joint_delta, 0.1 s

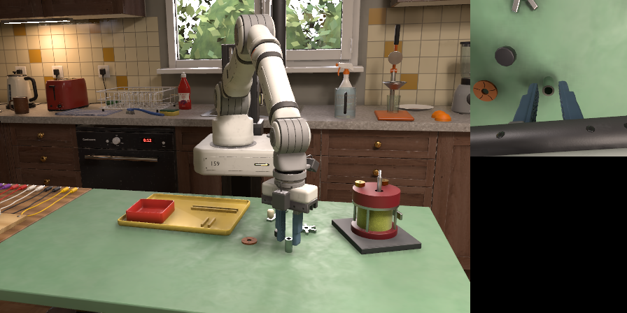R joints -20 54 76 0 50 47, 673 228 34, 0 0 -100, 45 89 -1, 27. Torso joints 535. Base. Camera 1568 271 438, -96 -17 -24, -17 99 -2

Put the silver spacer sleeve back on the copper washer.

R500504500500495500500 B500500500
